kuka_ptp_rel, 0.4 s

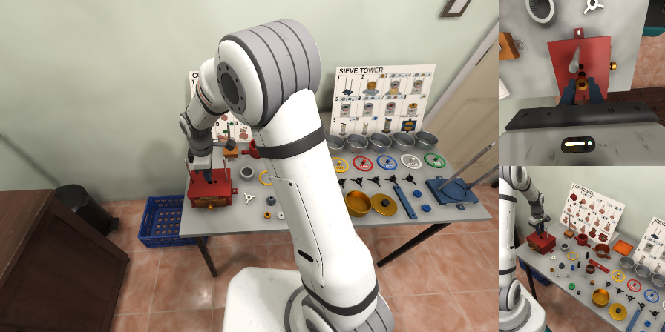R joints -41 32 107 0 41 122, 450 335 117, 0 0 -100, -99 -14 0, 23. Torso joints 485. Base. Camera 0 157 731, 63 5 -78, 8 -100 0

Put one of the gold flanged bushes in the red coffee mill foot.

PTP_REL {A1 -0.03, A2 1.74, A3 0.49, A4 0.01, A5 -2.24, A6 0.02}
GRIP(13.1)
